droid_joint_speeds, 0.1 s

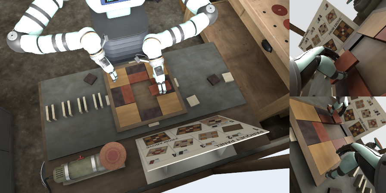R joints 59 63 -53 132 82 -93 85, 418 -141 77, -11 -3 -99, 91 39 -12, 65, tips 13 1 105, 20 78 105, 5 78 106. L joints 80 41 -75 106 63 -103 119, 556 68 76, 20 9 -98, -98 -4 -20, 45, tips 13 -9 105, 19 -67 106, 5 -67 106. Torso joints 235. Base. Camera 913 -139 861, -39 15 -91, 29 96 3

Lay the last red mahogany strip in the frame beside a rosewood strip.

[-1.08, 1.14, 0.73, 0.09, 0.09, 1.80, -2.34, 0.20, 0.000, 0.000, 0.000, 0.000, 0.000, 0.000, 0.000, 0.000, 0.000, 0.30, -0.69, -0.20, -0.92, -0.20, 0.34, -0.23, 0.62, 0.000, 0.000, 0.000, 0.000, 0.000, 0.000, 0.000, 0.000, 0.000, 0.004, 0.000, 0.000, 0.00]
